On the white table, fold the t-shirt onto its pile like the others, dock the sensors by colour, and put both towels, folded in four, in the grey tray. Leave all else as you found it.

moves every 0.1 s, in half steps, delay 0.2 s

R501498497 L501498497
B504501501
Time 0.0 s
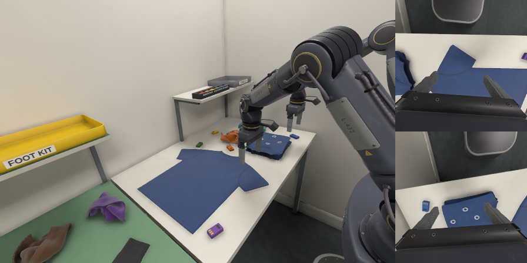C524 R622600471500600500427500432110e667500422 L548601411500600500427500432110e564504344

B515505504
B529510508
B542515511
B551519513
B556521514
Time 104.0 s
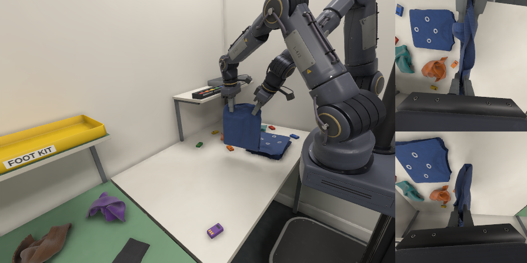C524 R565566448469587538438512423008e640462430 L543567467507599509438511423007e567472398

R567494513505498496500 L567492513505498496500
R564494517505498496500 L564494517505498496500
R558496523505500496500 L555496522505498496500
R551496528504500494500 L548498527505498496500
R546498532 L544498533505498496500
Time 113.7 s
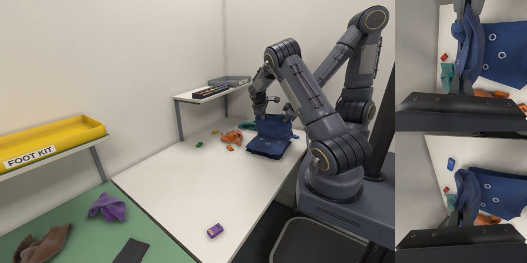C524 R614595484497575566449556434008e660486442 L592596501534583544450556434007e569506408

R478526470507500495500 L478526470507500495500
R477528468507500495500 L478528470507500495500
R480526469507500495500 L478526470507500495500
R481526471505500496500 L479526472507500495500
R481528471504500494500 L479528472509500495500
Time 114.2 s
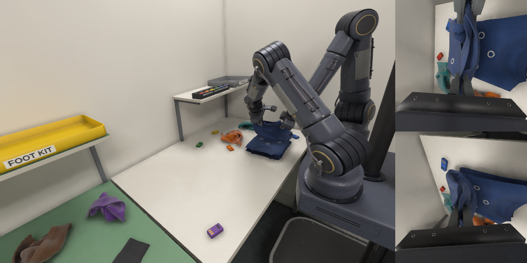C524 R608601476500571570452562438008e641489429 L586602494537579549452561437007e559508404

R481530471506500493500 L481530471507500495500
R481530471507500495500 L479530472507500495500
R481530471505500496500 L479528472507500495500
R481530471505500496500 L479530472507500495500
R481528473 L481528473505500496500
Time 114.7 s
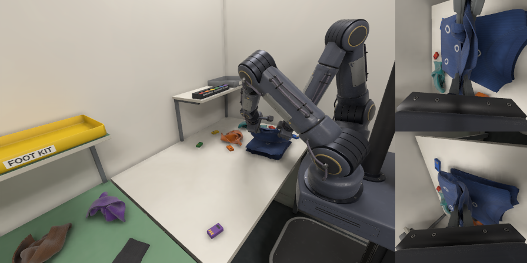C524 R603609469503567574454567441008e626496418 L580610487540574553455567441007e545514398

R483524477503500497500 L483526477503500497500
R489520481 L487520481
R493514486502500499500 L491514486502500499500
R497508491 L497506493
L499502496
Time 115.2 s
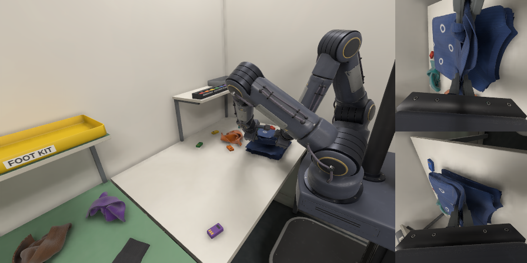C524 R599615464505565576456570443008e618503412 L576616481542572555456570443007e537520394

hold
R503498501
hold
hold
hold
hold
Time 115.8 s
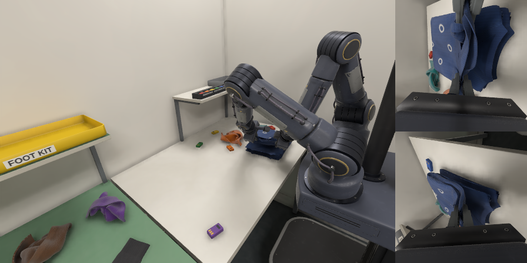C524 R598616463505565576456570443008e618503412 L576617481542572555456570443007e536521393

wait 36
R501504497 L502504499
R503508497 L501508497
R502512495 L501512497
R502512495 L500512496
R502512495 L500512496
R503510497500500500504 L501510497500500500504
R503506497496500501500 L502506499496500501500
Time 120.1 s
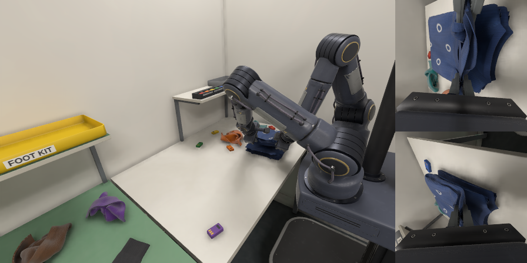C524 R598618463505565576456570443008e616505410 L575619480542572555456570443007e535523394

R501502497493500505515 L502504499495500504516
R502500499491500505500 L502500499494500507500
R502500499493500505522 L501502497492500507525
R501500497494500507500 L501500497492500507500
R501500497494500507500 L501502497491500505500
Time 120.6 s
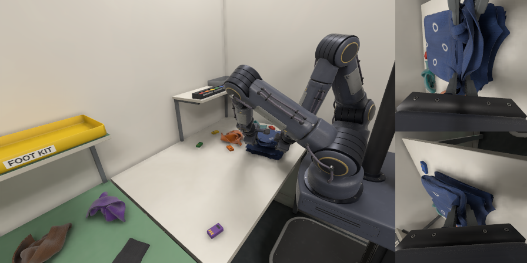C524 R598620462503568573454566440030e617504411 L575621480540575553455566440030e539520397

R499500498493500505500 L499500498493500505500
R499502498493500505500 L499500498495500504500
R499502496492500507500 L499502496494500507500
R498502494490500508503 L498504494490500508503
R497504491487500511500 L497504491487500511500
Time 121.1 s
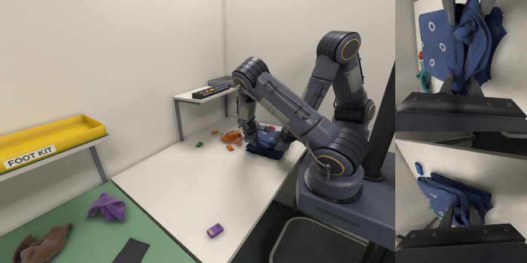C524 R598620462499573569451560437035e618502413 L575621479537580548452561437034e545516400

R494506489485500512500 L493506488485500512500
R491506486485500512500 L490506485483500513500
R487506483485500512500 L487508481483500513500
R481508473483500513500 L482508475483500513500
R476510464485500512500 L477510466485500512500
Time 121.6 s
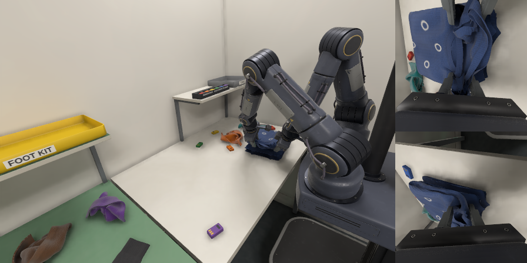C524 R596622459492580560446547430038e621500415 L573623477529588537447547430037e556510405

R469508458486500509500 L470510460487500511500
R467508457490500508500 L469508456488500509500
R467506457491500505500 L468508454491500505500
R469506456493500505503 L471506455495500504503
R471500462495498504503 L472500459495500504503
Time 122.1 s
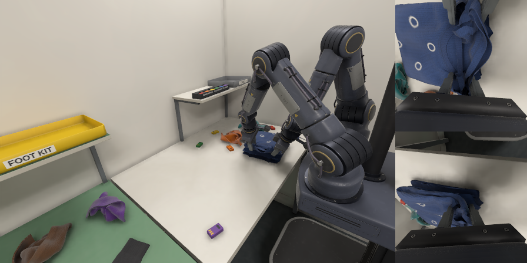C524 R589623450485585551442534426037e622499415 L566624468521594527443534425037e560507404

R475492467495498504500 L477492466493500505500
R480478475495500504500 L482478475493500505500
R487468481495500504500 L487468483495500504500
R493470488495500504500 L493470488497500503500
R497478493 L497478493
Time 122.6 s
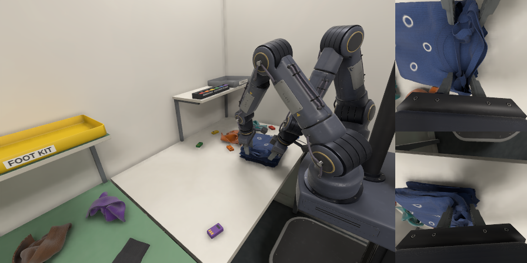C524 R582621442482587546441528424040e624497418 L560622459517596522442528424040e561503399

hold
hold
R502498499
hold
hold
